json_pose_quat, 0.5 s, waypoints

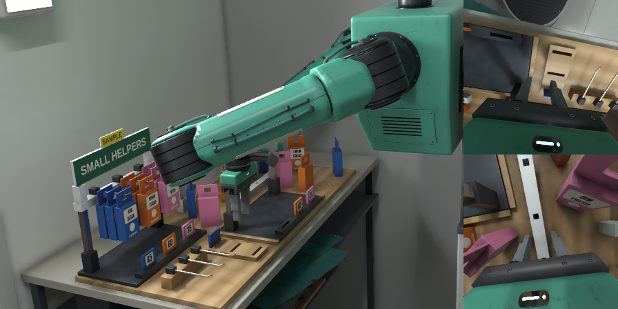R 604 -302 34, 0 26 -97, 100 -1 0, 42. L 458 124 103, 0 0 -100, 0 100 0, 38. Base. Camera -272 1444 724, 47 -83 -29, -88 -47 -8
{"right": {"position": [0.604, -0.302, 0.034], "rotation": [0.091, -0.703, -0.699, -0.093], "gripper": 0.042}, "left": {"position": [0.458, 0.124, 0.103], "rotation": [0.000, 0.002, -1.000, 0.002], "gripper": 0.038}, "base": [0.000, 0.000, 0.000]}

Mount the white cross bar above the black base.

{"right": {"position": [0.603, -0.302, 0.032], "rotation": [0.091, -0.703, -0.699, -0.094], "gripper": 0.018}, "left": {"position": [0.458, 0.124, 0.104], "rotation": [0.003, 0.001, -1.000, -0.001]}}
